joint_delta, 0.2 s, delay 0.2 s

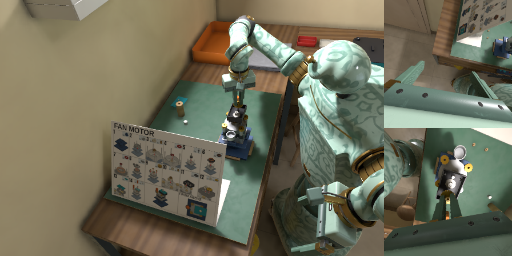R joints 139 49 -92 122 -99 120 -57, 397 -191 1050, 0 0 -100, 100 2 0, 11. L joints 140 83 -75 122 -108 124 -26, 401 340 1135, 43 -26 -86, -50 -87 1, 110. Torso joints 201. Base. Camera 617 565 1728, -3 -70 -72, -98 15 -11

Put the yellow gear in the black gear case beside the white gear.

R491503500509497491512497 B500500500
